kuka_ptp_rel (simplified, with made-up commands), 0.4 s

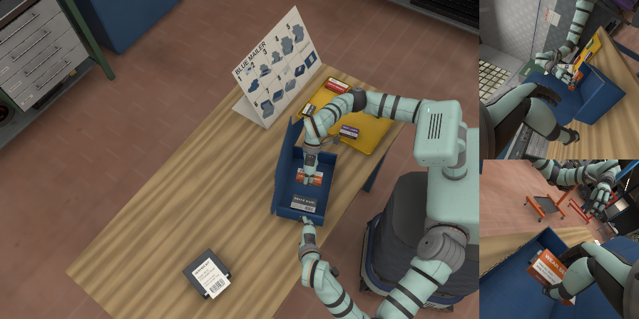R joints 92 36 -41 92 119 -98 13, 540 27 110, 0 0 -100, 5 100 0, 40, tips 12 12 104, 18 64 105, 4 64 105. L joints 49 68 9 106 140 -94 -19, 529 260 184, 35 -31 -88, -10 93 -36, 60, tips 13 -3 105, 18 -76 105, 3 -76 105. Torso joints 106. Base. Camera 497 679 1423, 20 -45 -87, -96 -25 -10

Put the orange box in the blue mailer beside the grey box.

R: PTP_REL {A1 -5.67, A2 -1.29, A3 -0.89, A4 1.21, A5 -5.79, A6 3.36, A7 -3.30}
R: GRIP(24.9)
L: PTP_REL {A1 0.05, A2 0.00, A3 -0.04, A4 -0.02, A5 -0.01, A6 0.00, A7 0.01}
L: GRIP(60.5)
